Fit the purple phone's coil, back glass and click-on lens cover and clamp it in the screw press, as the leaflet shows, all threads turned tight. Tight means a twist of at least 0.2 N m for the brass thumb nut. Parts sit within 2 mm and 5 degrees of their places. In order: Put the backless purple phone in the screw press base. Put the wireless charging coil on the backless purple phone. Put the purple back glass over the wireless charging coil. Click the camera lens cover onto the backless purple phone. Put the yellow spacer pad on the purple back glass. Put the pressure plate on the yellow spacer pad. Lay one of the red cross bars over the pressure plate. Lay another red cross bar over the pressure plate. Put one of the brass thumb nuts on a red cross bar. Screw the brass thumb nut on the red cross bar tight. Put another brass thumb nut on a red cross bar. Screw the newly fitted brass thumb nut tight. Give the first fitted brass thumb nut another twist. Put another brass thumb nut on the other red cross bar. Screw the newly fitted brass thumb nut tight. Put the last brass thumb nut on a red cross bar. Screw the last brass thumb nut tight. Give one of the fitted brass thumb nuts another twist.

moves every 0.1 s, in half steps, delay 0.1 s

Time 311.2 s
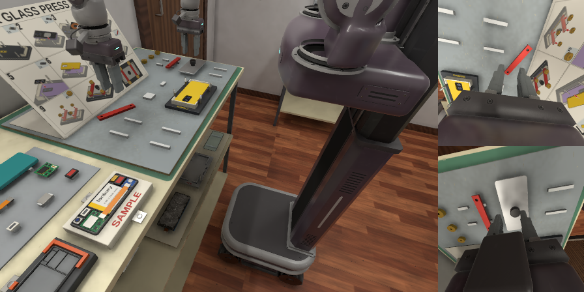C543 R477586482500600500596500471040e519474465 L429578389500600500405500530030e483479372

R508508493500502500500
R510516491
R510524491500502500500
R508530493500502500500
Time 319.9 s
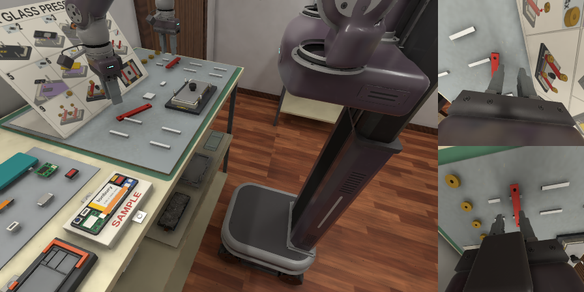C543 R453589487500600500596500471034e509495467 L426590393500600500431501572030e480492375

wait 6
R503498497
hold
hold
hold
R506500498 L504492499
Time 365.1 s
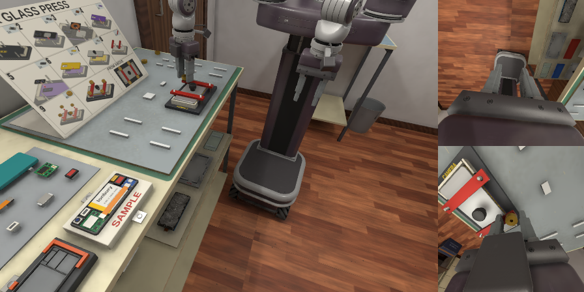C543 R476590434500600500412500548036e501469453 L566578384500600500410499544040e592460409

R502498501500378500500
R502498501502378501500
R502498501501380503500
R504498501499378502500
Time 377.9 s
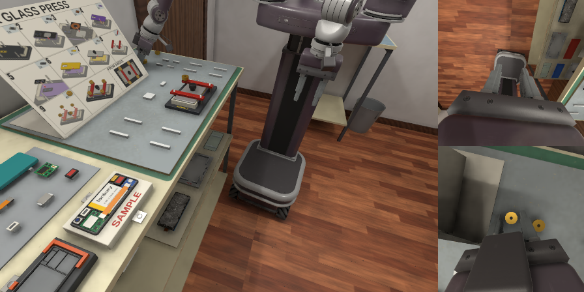C543 R421599475453588494488500599039e488491483 L566578384499600500410499544040e592461409

hold
hold
hold
hold
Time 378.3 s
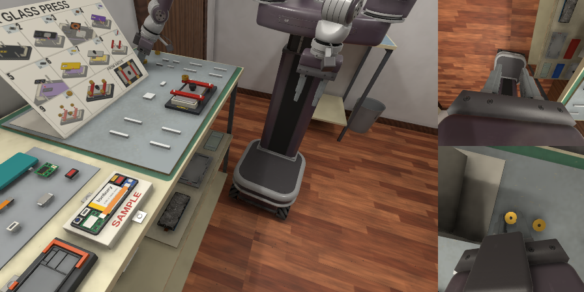C543 R421599474453588494487500599025e487491483 L566578384499600500410499544040e592461409

hold
R501496503
R501484503
R501464503
R504446501
R512438496
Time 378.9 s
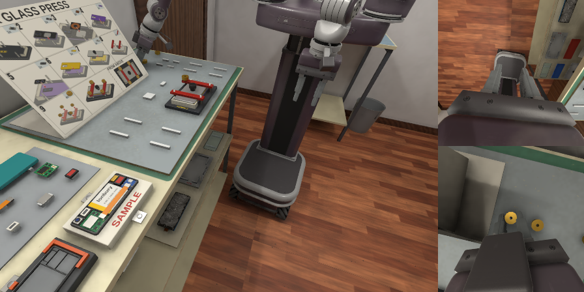C543 R421596475453588494487500599025e487488483 L565578384500600500410499544040e592460409

R522440487500498500500
R542450474501492498500
R567464460501488498500
R590480445500484500500
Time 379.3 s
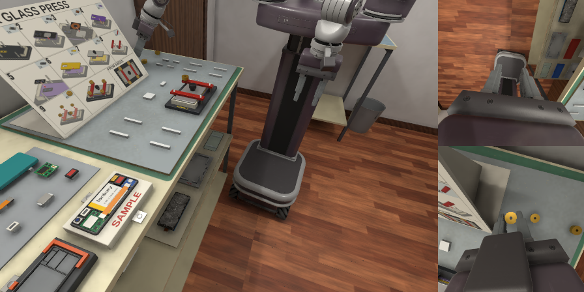C543 R427584471454588492484500599025e496474481 L566578384500600500410499544040e592460409

R605490433500480500500
R615494429500476500500
R614496426498474499500
R605498433499474497500
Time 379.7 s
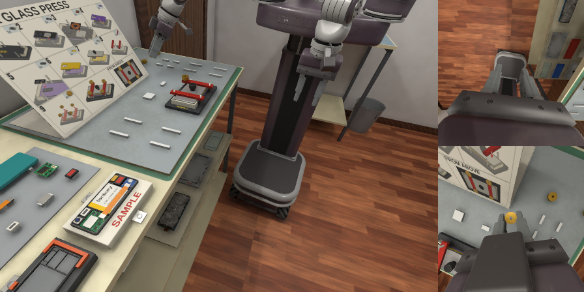C543 R445581460454588487471499596025e512474479 L566578384500600501410499544040e592460409

R594498440499474497500
R595498438499474497500e529474479 Le502500501
R603498433499470497500
R614498428500464500500
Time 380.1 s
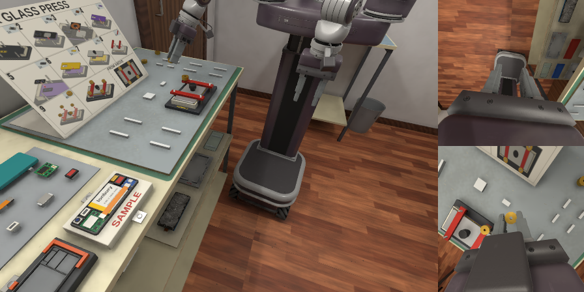C543 R467580446459588477452500588025e525470476 L566578384500600500410499544040e592461409

R617496425500460500500
R614498428498460499500
R599504438499466497500
R576512454499472497500
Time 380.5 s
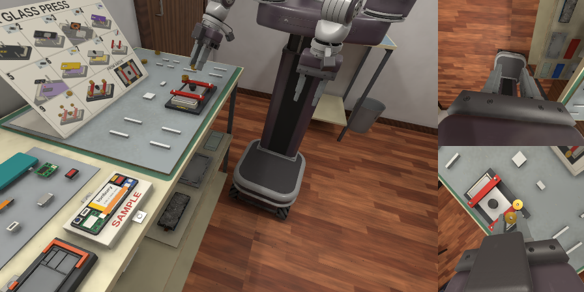C543 R487580433465588469432499574025e530466472 L566578384500600500410499544040e592461409

R548518471498482499500
R527518485498490499500
R513514494
R504508500
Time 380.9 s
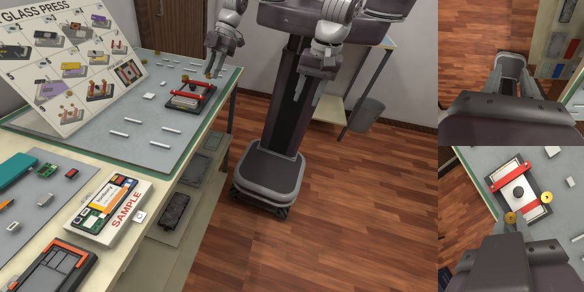C543 R498584426470588464423500563025e532468468 L566578384499600500410499544040e592461409

hold
hold
R502498501
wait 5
R501500503
R500502504e493500495
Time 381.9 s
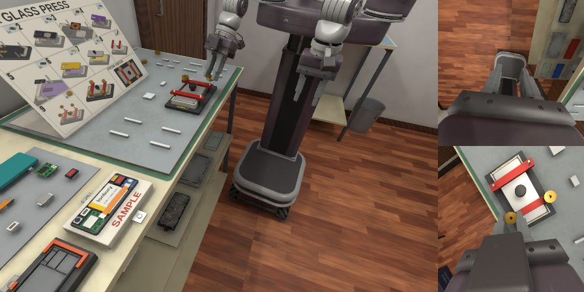C543 R498585426470588463422500563025e532469468 L566578384499600500410499544040e592461409

R500504504e488500487 Le501498498
R500508504e487502489
R501510503e490504487
R502508501e490504487 Le500498500
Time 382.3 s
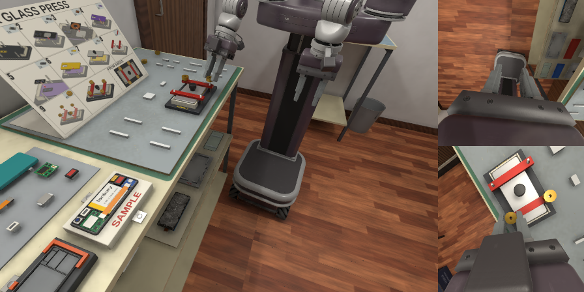C543 R498586427471588463422500563025e529469465 L566578384500600501410499544040e592460409

R502508501e490504487 Le502500501
R502508501e490504487 Le504502501
R503510503e491506490
R502498501500500500500
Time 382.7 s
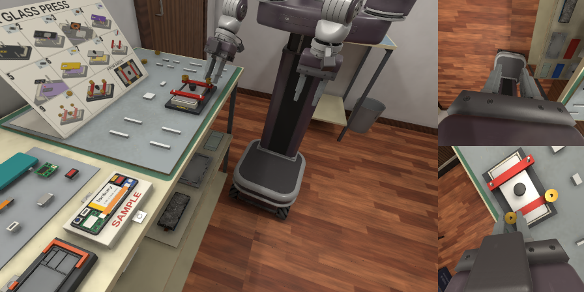C543 R498587427470588463422500563025e528470463 L566578384499600500410499544040e593461409

hold
hold
hold
hold
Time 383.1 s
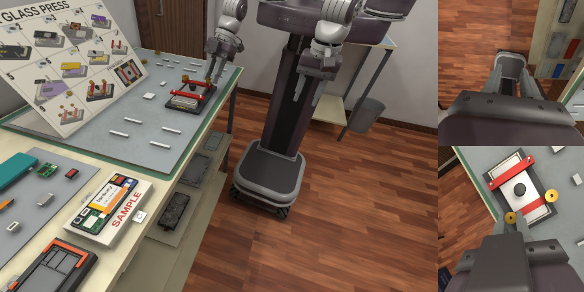C543 R498587427470588463422500563025e528469463 L566578384499600501410499544040e593461409

hold
R501498503
R501500503502500501500
hold
R502502501
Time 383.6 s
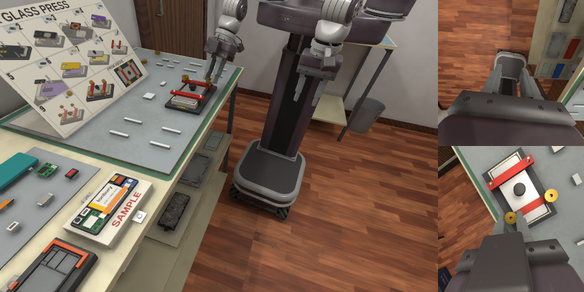C543 R498587427470588464422499563025e528469463 L566578384499600500410499544040e593461409

hold
hold
hold
hold
hold
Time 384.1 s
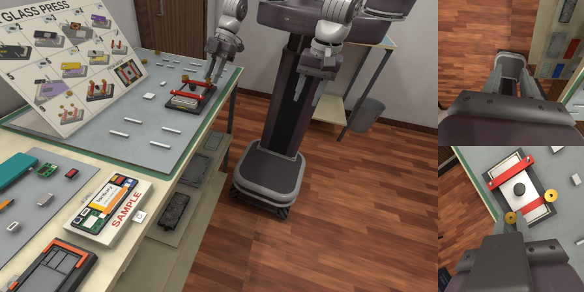C543 R498587427470588464423499563025e528469463 L566578384499600500410499544040e593461409

R501504503
R504504501
R504502500
hold
R502502501
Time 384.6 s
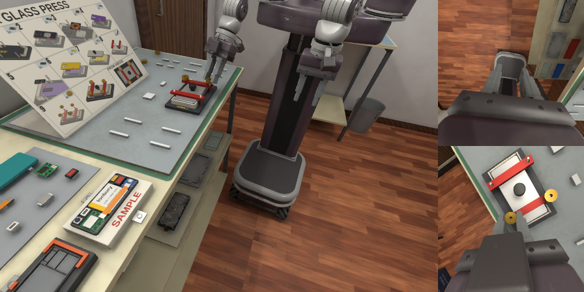C543 R498587427469588464423499563025e528469463 L566578384499600500410499544040e593461409

R503502499
R501502498
R498500499
R497500503
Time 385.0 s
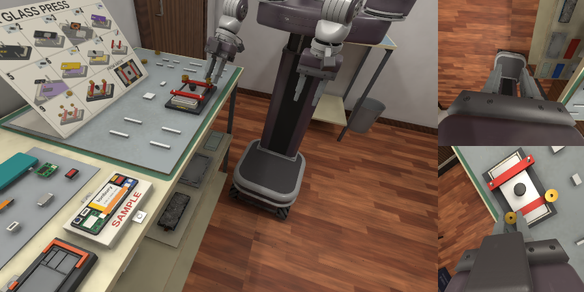C543 R498587427470588464422499563025e528469463 L566578384499600500410499544040e593461409

R499502502
R503502499
hold
hold
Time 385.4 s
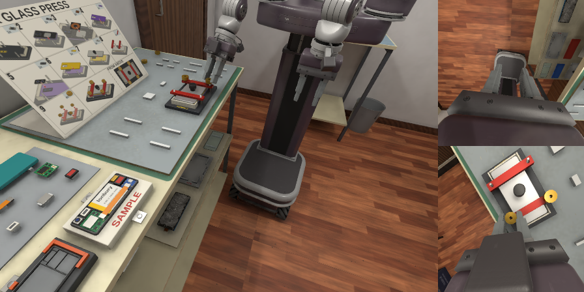C543 R498587427470588464423499563025e528469463 L566578384499600500410499544040e593461409

hold
hold
R500502500
hold
hold
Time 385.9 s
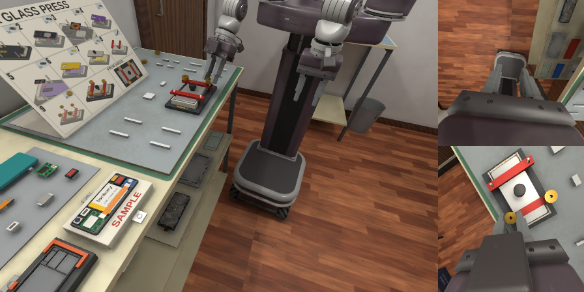C543 R498587427470588464422500563025e528469463 L566578384499600500410499544040e593461409

hold
R501502503
R500504504
R502504507
R503506508
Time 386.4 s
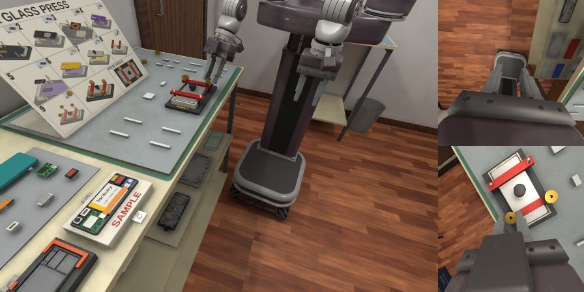C543 R498587427470588463422500563025e527470463 L566578384499600500410499544040e593461409

hold
R505508508
R507508509
R509508510
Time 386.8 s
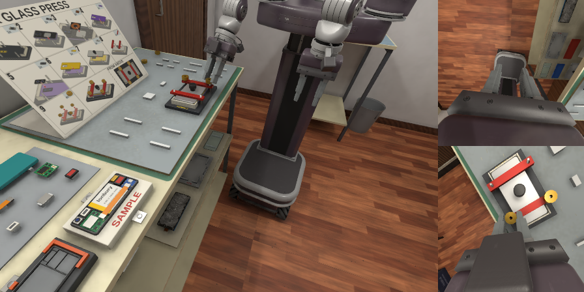C543 R498587427469587463422500563025e528470463 L566578384499600501410499544040e593461409

R508508507
R505506504
R504504501
R502502501501500496500
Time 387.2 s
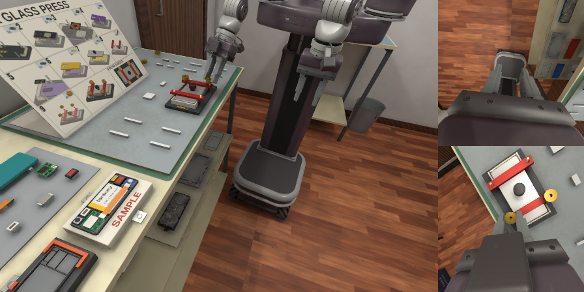C543 R498587427469588463423499563025e528470463 L566578384499600500410499544040e593461409

R501502498
R501500498
hold
R498500499
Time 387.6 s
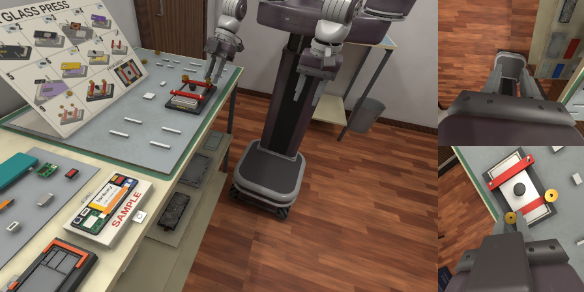C543 R498587427471588464423500563025e527469463 L566578384499600500410499544040e593461409

hold
R503500499
R504502500
hold
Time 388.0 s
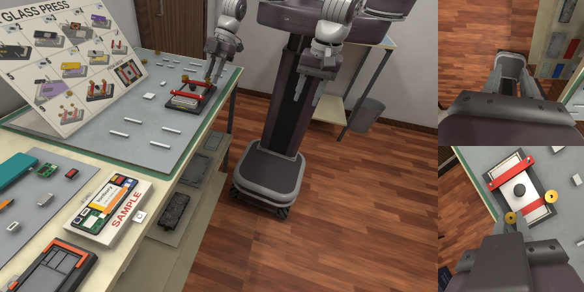C543 R498587426471588464423500563025e527469463 L566578384499600500410499544040e593461409

R502504501
hold
R500504500
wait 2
R500502500
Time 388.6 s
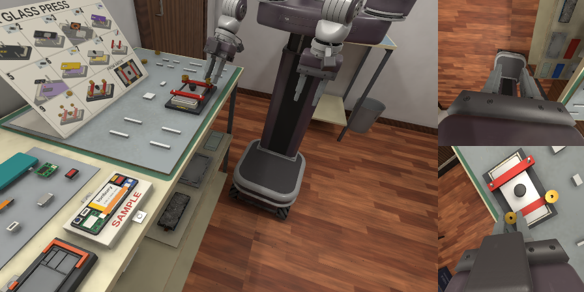C543 R498587426470588463423500563025e527469463 L566578384499600500410499544040e593461409

hold
R502502501
hold
R503502499
hold
R501502498
R501500498
R498500499
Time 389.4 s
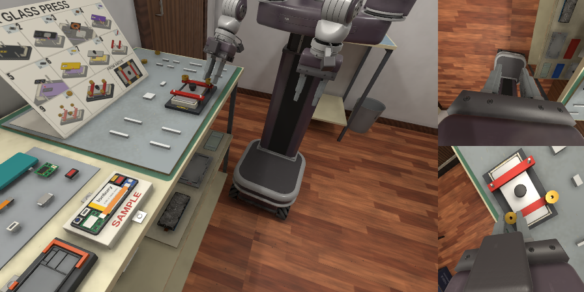C543 R498587426470588464423500563025e527469462 L566578384499600500410499544040e593461409

hold
R499500502
R499500504
R496502505
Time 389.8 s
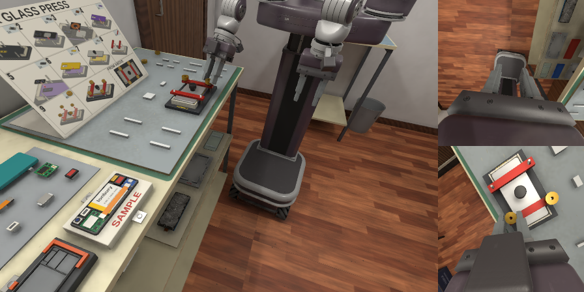C543 R497587426471588463422500563025e527470463 L566578384499600500410499544040e593461409

R498502506
R500502506
hold
R502500501
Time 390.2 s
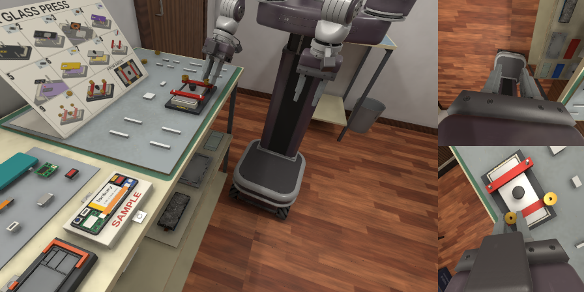C543 R496588426471588463423500563025e526470463 L566578384500600501410499544040e593461409

hold
R501500498499500502500
R501500498
R501502498
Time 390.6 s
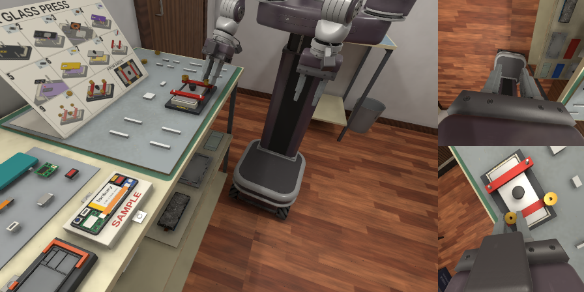C543 R496588426470588463423500563025e526470462 L566578384499600500410499544040e593461409

hold
R500504500
hold
R500502500
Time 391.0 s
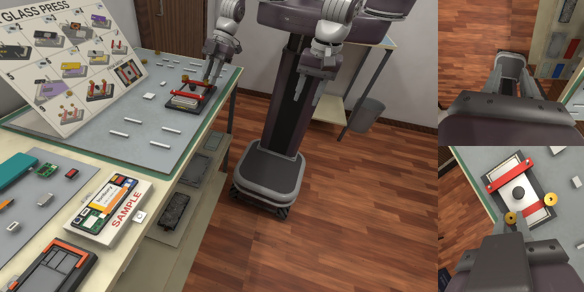C543 R496588426470588463423500563025e526471462 L566578384499600500410499544040e593461409

hold
hold
hold
R502498501
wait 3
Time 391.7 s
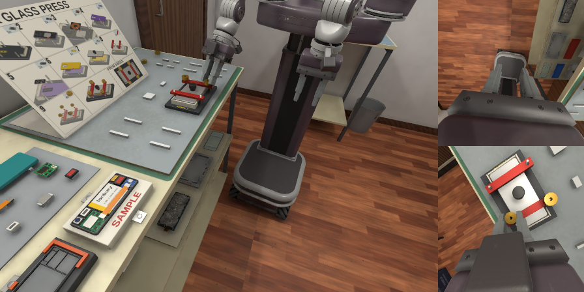C543 R496588426470588463423500563025e526470462 L566578384500600501410499544040e593461409

hold
R501498503500500500513
hold
hold
hold
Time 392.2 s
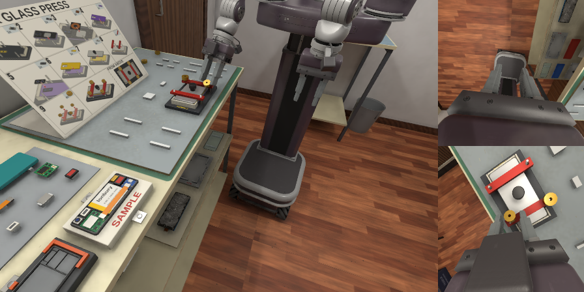C543 R496588426470588463423500563038e526470462 L566578384499600500410499544040e593461409

R502500501503500499500
R504500501509500493500e490492487 Le502500501
R506502502519500484500
R509506505532502474500e473486464 Le502500501
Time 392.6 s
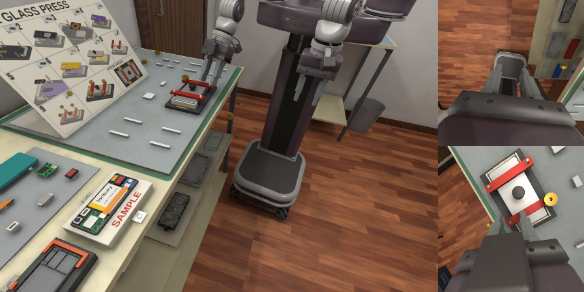C543 R496588426472590466423500563038e526470461 L566578384499600500410499544040e593461409

R510506506540500468500
R510504506540490468500
R508502507535472475500
R509500505522438487500
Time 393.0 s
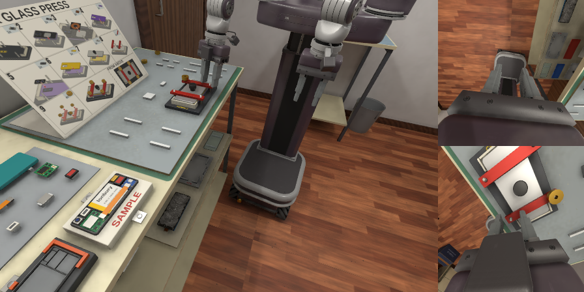C543 R498590427492599491421500561038e520468454 L566578384500600500410499544040e593461409

R505500504510406497500
R503498503502390501500
R501498503502386501500
R502498501502386501500
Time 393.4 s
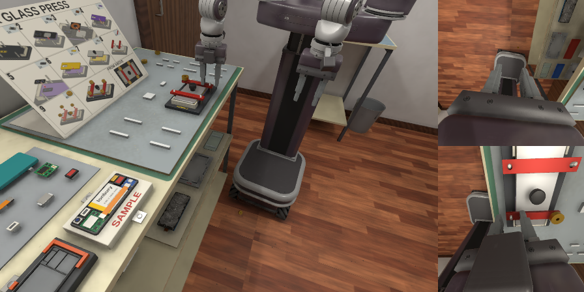C543 R499590428500600500400500495038e518469451 L566578384499600500410499544040e593461409

R502500501501384503500
R502498501499384502500
R502498501500386500500
R502498501500384500500
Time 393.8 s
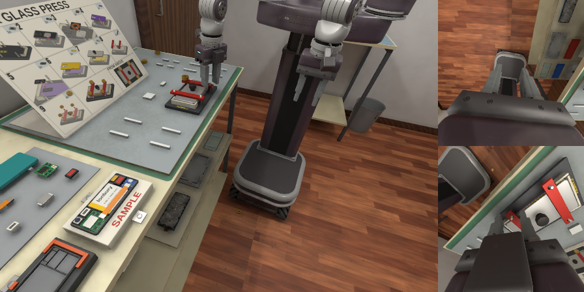C543 R499590427500600500430500428038e518469451 L566578384499600500410499544040e593461409

R502498501499384502500
R502498501499386502500
R502498501501392503500
R502498501501412503500
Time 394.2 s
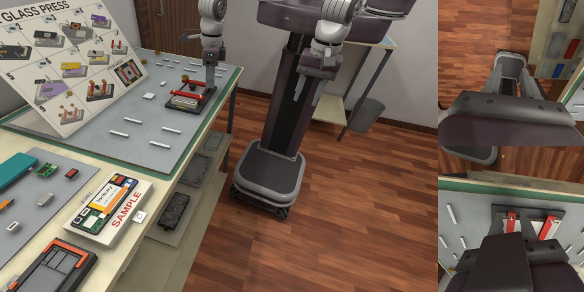C543 R499590427501600500508500400038e517469451 L566578384499600500410499544040e593461409

R502498501500436500500
R501498503500466500500
hold
hold
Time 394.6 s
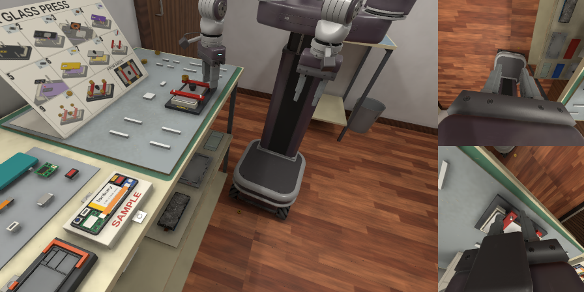C543 R498590427500600500555500416038e517469451 L566578384499600500410499544040e593461409

hold
hold
hold
R502498501
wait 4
R502500501
hold
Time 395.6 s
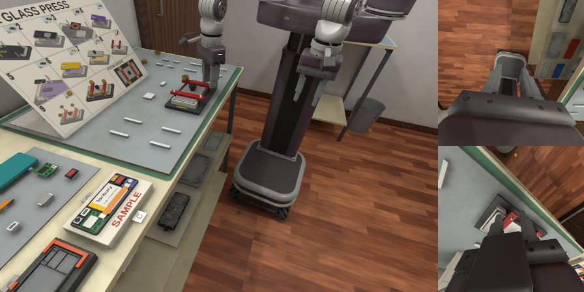C543 R498590427500600500554500416038e517469450 L566578384499600500410499544040e593461409

hold
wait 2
R502498501500500500462
hold
hold
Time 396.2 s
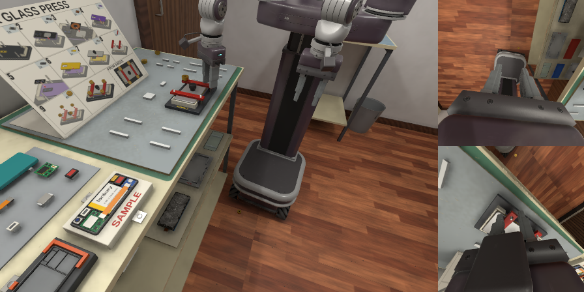C543 R498590427500600500554500416005e517469450 L566578384499600500410499544040e593461409

hold
R501498503500508500500
R501498503498548499500
R501498503498592499500
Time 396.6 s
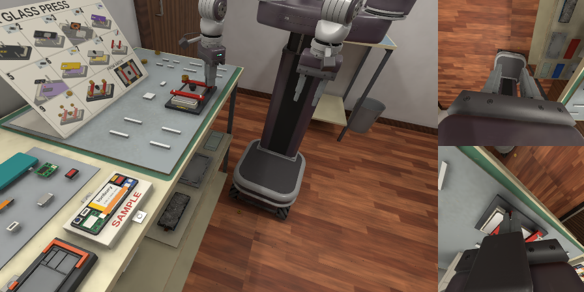C543 R498590427500600500542500409005e517469451 L566578384499600501410499544040e593461409

R501498503500614500500
R501498503500618500500
R502498501498618499500e503504503
R502498501498620499500
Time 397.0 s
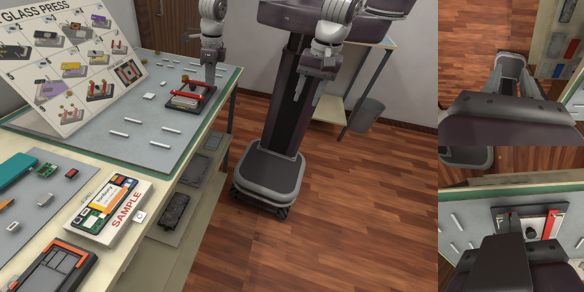C543 R498590427500600500459500409006e517469451 L566578384499600500410499544040e593461409

R502498501499618497500
R502498501498618499500
R502498501498620499500
R502498501498620499500
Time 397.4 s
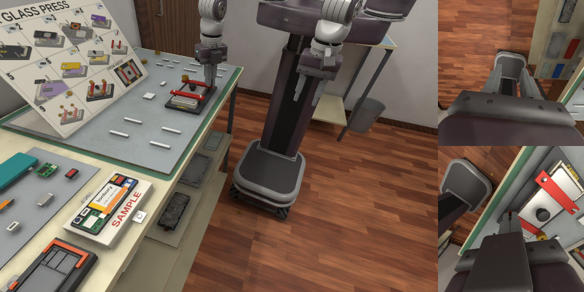C543 R498590427500600500404500473006e517469451 L566578384499600500410499544040e593461410

R502498501500618500500
R502498501500618500500
R502498501498618499500
R501498503498618499500
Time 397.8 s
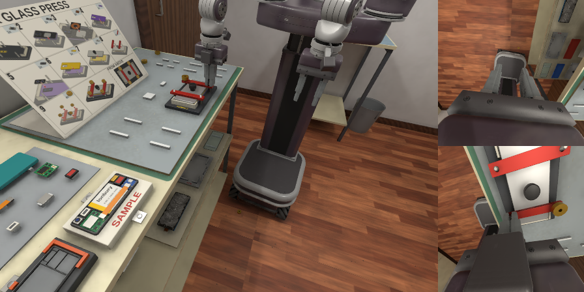C543 R498590427500600500412500547006e517469450 L566578384499600500410499544040e593461410

R501498503500618500500
R501498503500620500500
R501498503498618499500e502504505 Le498500499
R501498503498618499500
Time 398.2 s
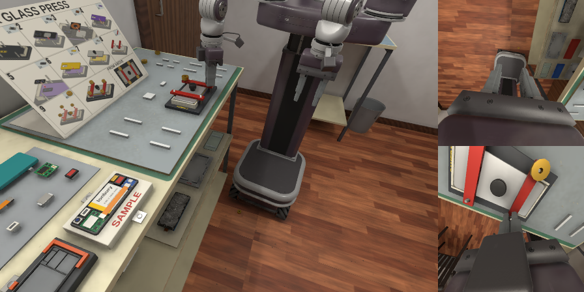C543 R498590427500600500479500598006e517469450 L566578384499600500410499544040e593461410

R501498503498618499500
R501498503498618499500
R501498503498618499500
R502498501498618499500
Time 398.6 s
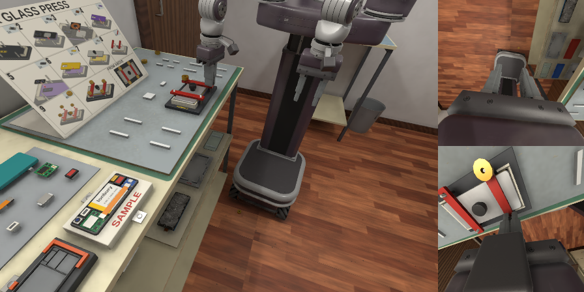C543 R498590427500600500569500572006e517469451 L566578384499600501410499544040e593461410

R504498501498620499500
R502498501500620500500
R502498501500620500500
R502498501500612500500
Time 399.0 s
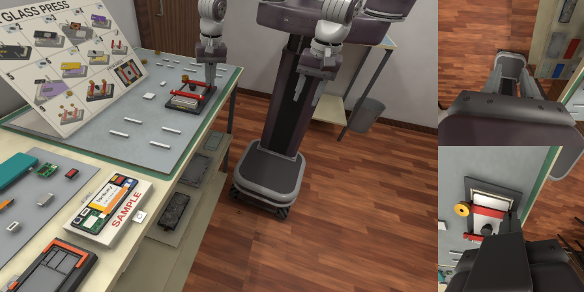C543 R498590428501600501600499503006e517469450 L566578384499600500410499544040e593461410

R502498501498568499500
R502498501499526502500
hold
R502498501500500500500
